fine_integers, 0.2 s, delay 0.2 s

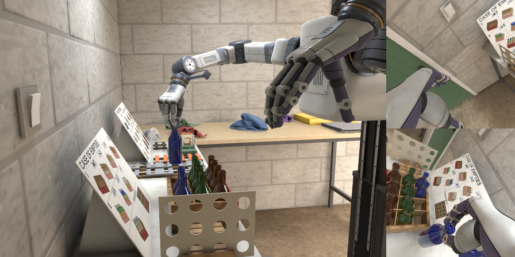R 500 -273 264, 1 1 -100, 54 84 2, 15, tips 15 31 124, 24 61 125, 7 61 125, -10 43 56, -22 42 51. L 348 430 390, 0 0 -100, -100 0 0, 96, tips 15 12 123, 21 -106 124, 4 -106 125, -13 -107 122, -28 -104 102. Base. Camera 581 895 467, -12 -97 -19, -99 13 -2
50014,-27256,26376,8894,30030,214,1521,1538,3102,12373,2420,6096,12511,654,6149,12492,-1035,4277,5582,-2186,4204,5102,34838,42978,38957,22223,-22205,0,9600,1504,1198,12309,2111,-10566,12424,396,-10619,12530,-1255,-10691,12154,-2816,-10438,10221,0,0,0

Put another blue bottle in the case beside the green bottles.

49742,-15772,26738,9877,29804,227,34,1667,5380,11504,2194,4931,12032,582,4971,11929,-1061,4331,5554,-2126,4125,5134,34862,42984,38966,22221,-22207,6,9600,1502,1197,12309,2112,-10565,12424,396,-10618,12530,-1257,-10691,12154,-2817,-10438,10222,-1,4,-1
